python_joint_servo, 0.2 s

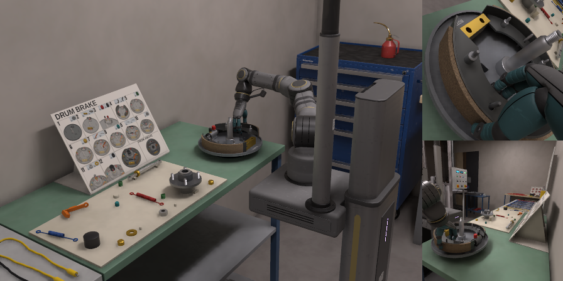R joints 65 79 79 54 -47 98 -102, 471 -241 915, -4 -14 -99, -4 99 -14, 30, tips 13 18 104, 20 61 105, 5 58 105. Torso joints 547. Base. Camera -597 1422 1689, 55 -74 -38, -81 -58 -3
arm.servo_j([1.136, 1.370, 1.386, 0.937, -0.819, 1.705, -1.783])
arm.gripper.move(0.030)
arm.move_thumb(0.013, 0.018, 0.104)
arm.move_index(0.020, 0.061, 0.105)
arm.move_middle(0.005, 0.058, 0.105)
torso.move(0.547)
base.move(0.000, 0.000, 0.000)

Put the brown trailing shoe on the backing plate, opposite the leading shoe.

arm.servo_j([1.142, 1.375, 1.382, 0.954, -0.822, 1.688, -1.782])
arm.gripper.move(0.015)
arm.move_thumb(0.014, 0.032, 0.101)
arm.move_index(0.019, 0.054, 0.104)
arm.move_middle(0.004, 0.056, 0.104)
